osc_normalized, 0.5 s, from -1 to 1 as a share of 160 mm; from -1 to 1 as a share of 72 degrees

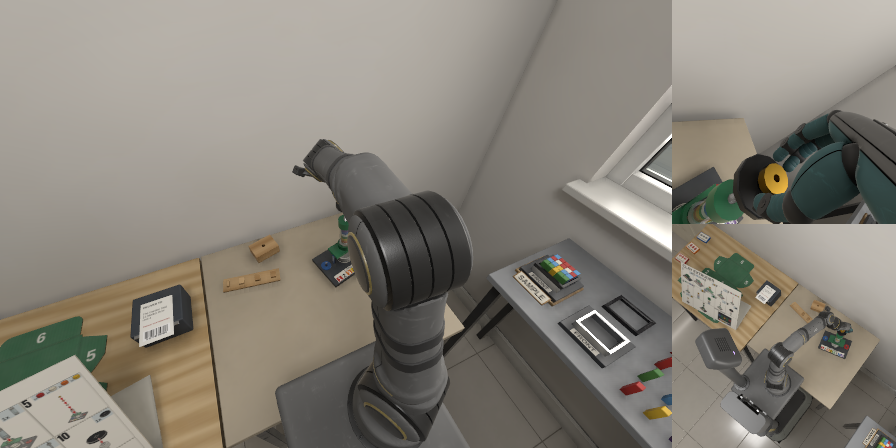R 487 -111 265, 3 -1 -100, 54 -84 2, 33, tips 12 17 104, 18 62 105, 3 62 105. Base. Camera 12 127 750, 62 -27 -74, -40 -92 0

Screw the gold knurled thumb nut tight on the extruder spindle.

[-0.007, 0.004, -0.005, 0.006, 0.003, 0.512, 0.19, 0.000, 0.000, 0.000, 0.000, 0.000, 0.000, 0.000, 0.000, 0.000, 0.000, 0.000, 0.000]
